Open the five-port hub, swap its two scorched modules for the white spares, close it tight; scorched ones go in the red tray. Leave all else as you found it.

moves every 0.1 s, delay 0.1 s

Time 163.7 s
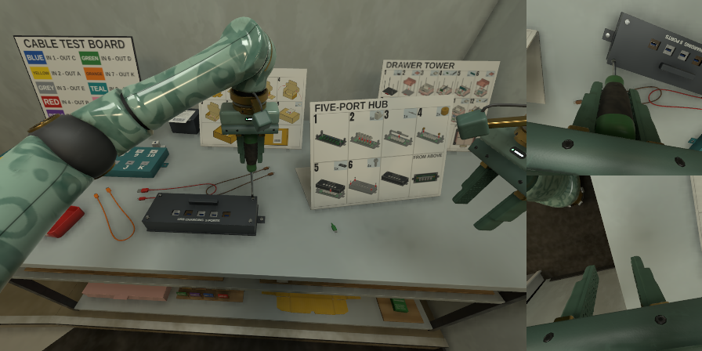C542 R581561299500600500505500600039e633524251 L494570342499600500400499493029e433538309

L501501500
L501502500
L500504499
L499506499500497499500
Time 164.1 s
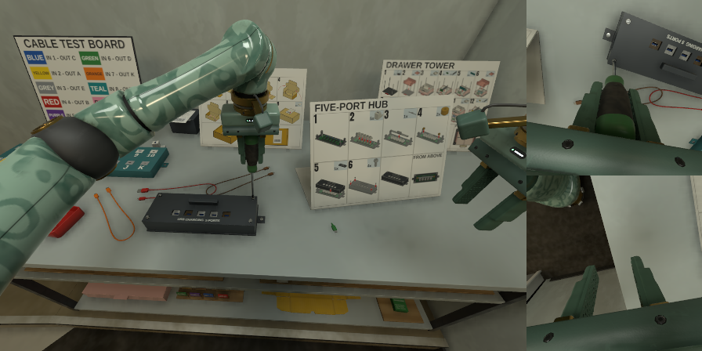C542 R581561299500600500505500600039e633524251 L494571343499600500400499493029e434538309

L499505499500477499500
L500505500500455500500
L501505500500445500500
L500505500500444500500
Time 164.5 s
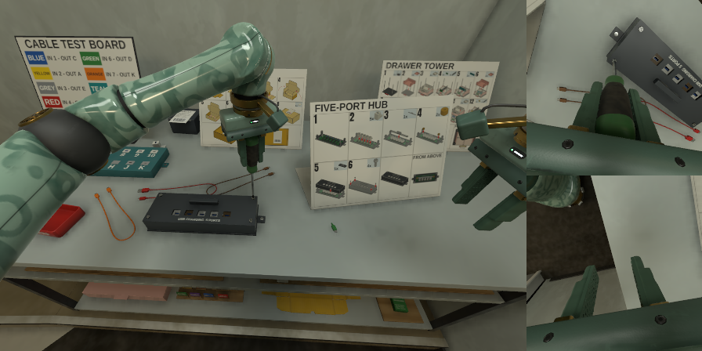C542 R581561299500600500505500600039e633524252 L494571343500600501413500450029e432536309

L500505500500444499500
L500505500500444499500e496488498
L500505500500443499500
L500505500500443499500
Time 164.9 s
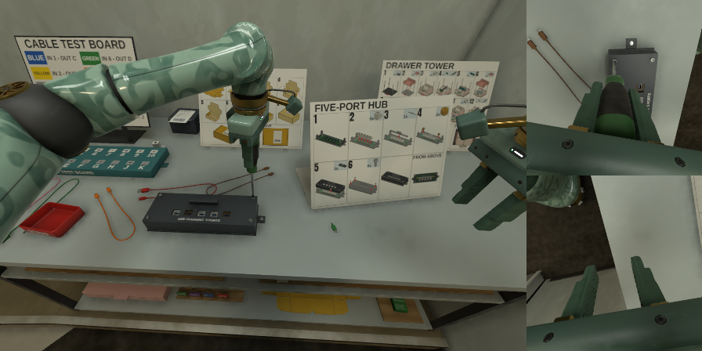C542 R581561299500600500505500600039e633524252 L494571343500600500480500402029e431527308

L500505500500443499500
L501505500500443499500
L501505500500444500500
L501504500501444500500
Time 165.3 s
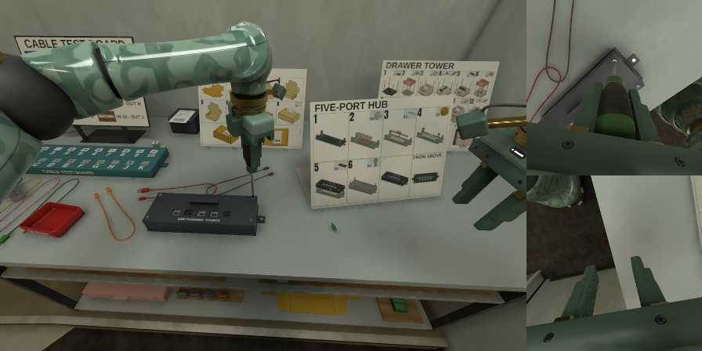C542 R581561299500600500505500600039e633524252 L494571343500600500562500421029e431519307

L500504500501444499500
L499504500501443499500
L500504500501443499500
L500504501500444499500
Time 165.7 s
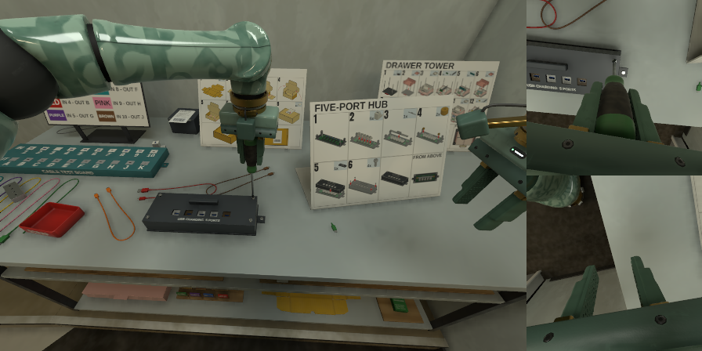C542 R581561299500600500505500600039e633524252 L494571343500600500600500495029e432511304

L500504501500444500500
L500504500501443500500e504489495
L500504499501444500500e504491496
L499504500501444500500
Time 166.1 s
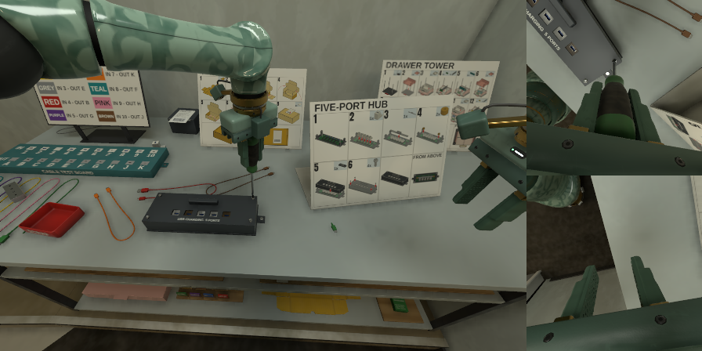C542 R581561299500600500505500600039e633524252 L494571343500600500569500572029e435505302

L499504500500444500500
L500504500500447500500
L500504500501467500500
hold
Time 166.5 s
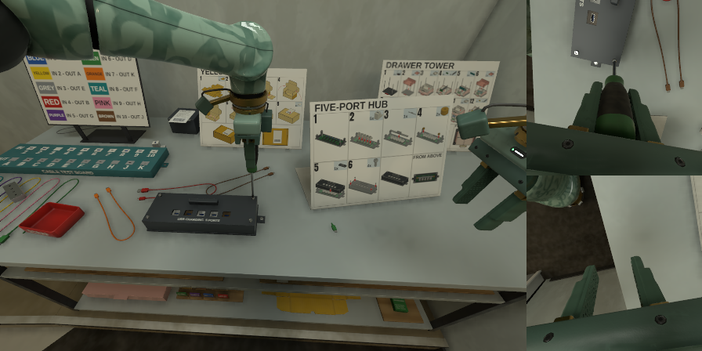C542 R581561299500600500505500600039e633524252 L494571343500600500498500600029e438499299

L499504500500498500500
hold
L499503500
L500498500
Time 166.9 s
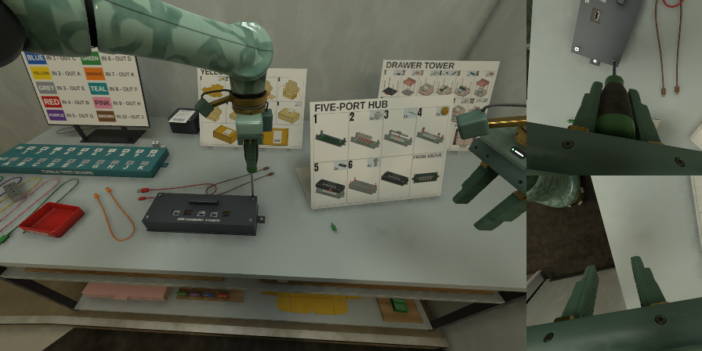C542 R581561299500600500505500600039e633524252 L494571343500600500494500600029e439498298

L500493500500504500500e502495497
L500492500500524500500
L500496499500545501500
L500500499500553500500
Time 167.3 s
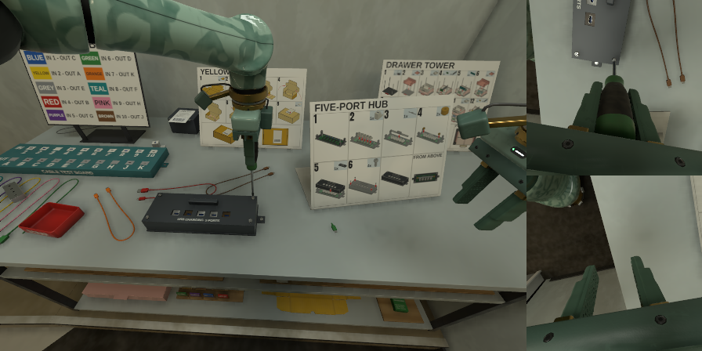C542 R581561299500600500505500600039e633524252 L494569343500600500519500598029e438498298

L500500500499555500500
L499500500499555501500
L500500500500556500500
L500500499500555500500
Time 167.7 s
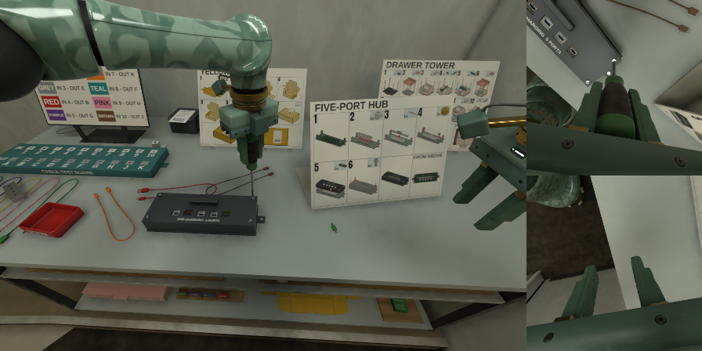C542 R581561299500600500505500600039e633524251 L494569343500600500587500550029e434506302

L500500499500555501500
L500500499499555501500
L500500499499555501500
L500500499499556500500
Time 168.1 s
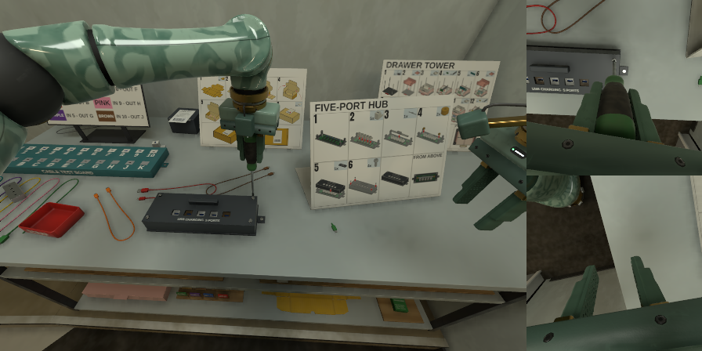C542 R581561299500600500505500600039e633524251 L494569343500600500595500468029e431514305

L500500499499556500500
L500500500500555500500
L500500499500555500500
L500499499500555501500
